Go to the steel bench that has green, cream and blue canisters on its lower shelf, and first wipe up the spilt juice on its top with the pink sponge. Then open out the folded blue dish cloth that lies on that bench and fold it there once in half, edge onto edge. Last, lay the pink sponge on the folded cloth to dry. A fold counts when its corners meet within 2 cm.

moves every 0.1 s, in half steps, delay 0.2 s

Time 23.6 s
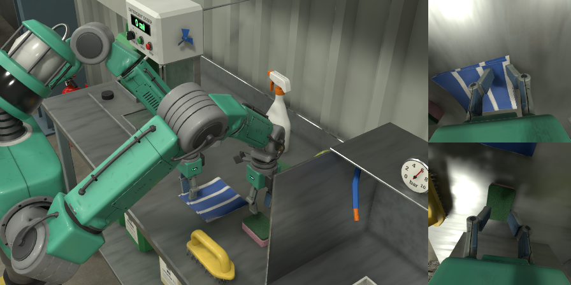C534 R528717499500600500583500556034e486616441 L477736535500600500444500583026e417623547

L497496501500500500492
L497496501500500500492
L497498501500500500492
hold
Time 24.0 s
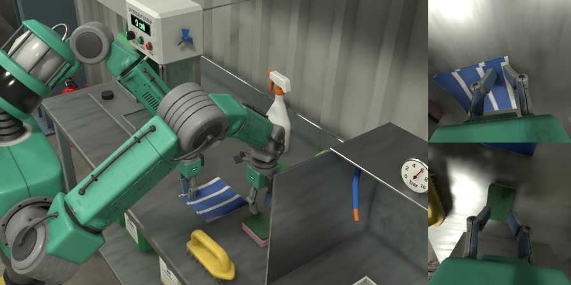C534 R528717499500600500583500556034e486616441 L477736536500600500444500583016e416622547

L497498501500500500495
hold
hold
hold
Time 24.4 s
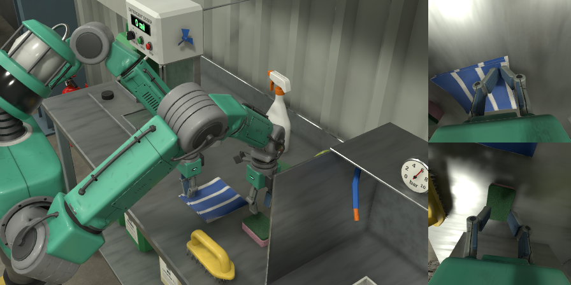C534 R528717499500600500583500556034e486616441 L477736536500600500444500583006e417623547

hold
hold
hold
hold
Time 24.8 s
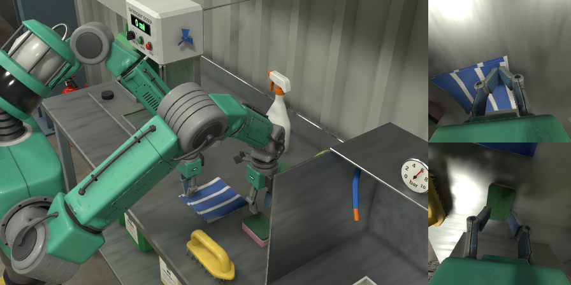C534 R528717499500600500583500556034e486616441 L477737536500600500444500583000e417623547

L497492501
L497488501500500500526
L498488499
hold
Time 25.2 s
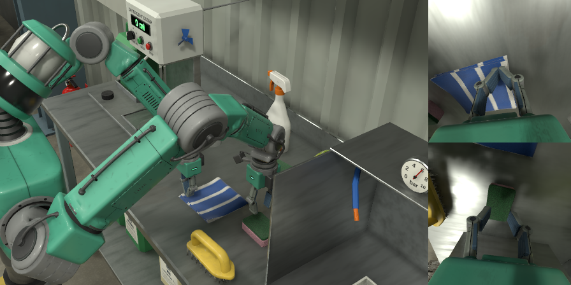C534 R528717499500600500583500556034e486616441 L477736536500600500444500583000e416622547

hold
L497498501
hold
hold
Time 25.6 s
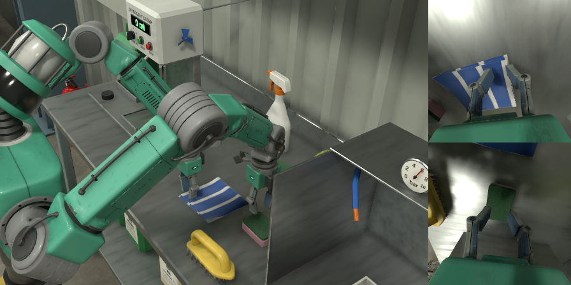C534 R528717499500600500583500556034e486616441 L477735535500600500444500583026e416622547

L500498496e506512510
Re508508498 L502500492e506514513
L501502494e507516511
L498504499e506516513
